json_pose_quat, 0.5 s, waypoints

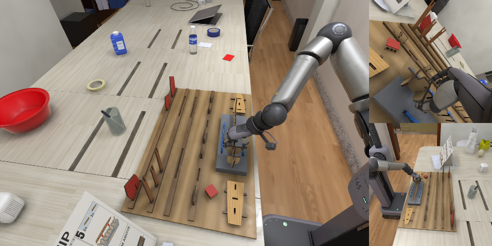R 431 -170 103, 0 -2 -100, 100 0 0, 34, tips 12 8 104, 12 71 105, 5 38 52, -9 36 46. Base. Camera 495 294 711, 17 -66 -73, -98 -20 -5
{"arm": {"position": [0.431, -0.170, 0.103], "rotation": [0.006, 0.708, 0.706, -0.009], "gripper": 0.034, "thumb": [0.012, 0.008, 0.104], "index": [0.012, 0.071, 0.105], "middle": [0.005, 0.038, 0.052], "ring": [-0.009, 0.036, 0.046]}, "base": [0.000, 0.000, 0.000]}

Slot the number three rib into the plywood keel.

{"arm": {"gripper": 0.045, "thumb": [0.012, 0.000, 0.104], "index": [0.012, 0.079, 0.105], "middle": [0.005, 0.037, 0.058], "ring": [-0.009, 0.035, 0.052]}}
